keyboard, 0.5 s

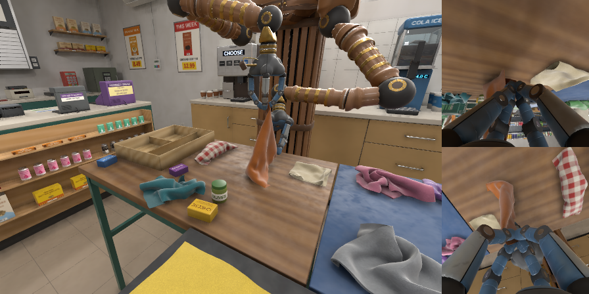R 166 126 770, 0 100 0, 23 0 97, 4, tips 0 -12 176, 10 -2 175, 1 12 176, -10 3 175. L 235 321 802, -15 79 -60, 82 43 37, 1, tips 0 10 182, 9 -1 183, 1 -10 184, -10 1 184. Base. Camera 391, -1 36 93, 100 2 0

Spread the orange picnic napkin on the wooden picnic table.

R> a12 f4 w5 q2 x4 L> d1 r7 s7 i2 e9 l1 x1
